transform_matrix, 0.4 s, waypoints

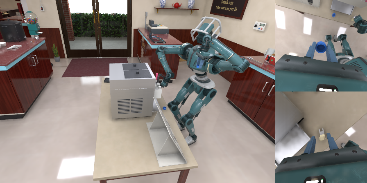R 433 -79 98, 32 -35 -88, -72 -70 1, 38. L 341 298 496, 5 -2 -100, -26 -97 1, 34. Base. Camera 1250 1161 944, -36 -78 -52, -92 40 3
right matrix: 0.618 -0.717 0.324 0.433 -0.626 -0.697 -0.349 -0.079 0.476 0.013 -0.879 0.098; gripper: 0.038
left matrix: 0.964 -0.259 0.053 0.341 -0.258 -0.966 -0.023 0.298 0.057 0.009 -0.998 0.496; gripper: 0.034
base: 0.000 0.000 0.000

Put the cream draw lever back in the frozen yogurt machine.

right matrix: 0.616 -0.718 0.323 0.433 -0.628 -0.696 -0.349 -0.080 0.476 0.012 -0.880 0.052
left matrix: 0.964 -0.260 0.053 0.341 -0.259 -0.966 -0.023 0.298 0.057 0.008 -0.998 0.496; gripper: 0.000
